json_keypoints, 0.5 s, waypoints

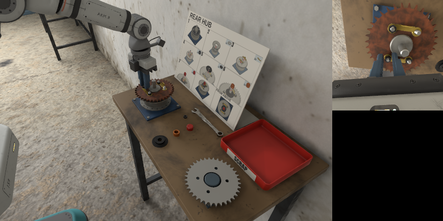R 674 152 97, 0 0 -100, 35 -94 0, 18. Base. Camera 498 -594 605, 25 72 -65, 93 -36 -4
{"arm": {"points": [673.9, 151.9, 217.1, 667.1, 169.5, 97.1, 680.6, 133.8, 97.1]}, "base": [0.0, 0.0, 0.000]}

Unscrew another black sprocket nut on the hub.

{"arm": {"points": [674.0, 150.3, 217.0, 670.8, 168.9, 97.0, 676.9, 131.2, 97.0]}, "base": [-0.1, 0.0, 0.000]}
